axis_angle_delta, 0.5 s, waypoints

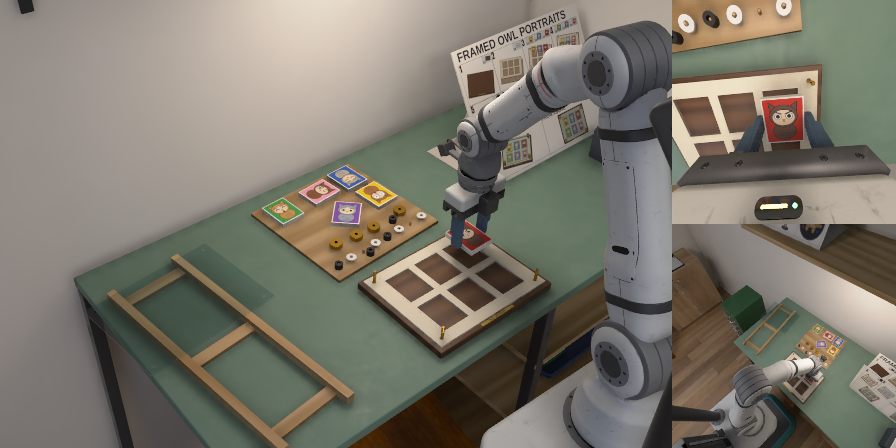R 486 -80 68, 3 -3 -100, 4 -100 3, 55. Base. Camera -319 810 1032, 63 -46 -63, -58 -81 0

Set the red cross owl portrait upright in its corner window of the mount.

position: 0.1 0.1 -1.8; rotation: 0.16 -0.79 0.59 0.4; gripper: 4.4
base: 0.0 0.0 0.0
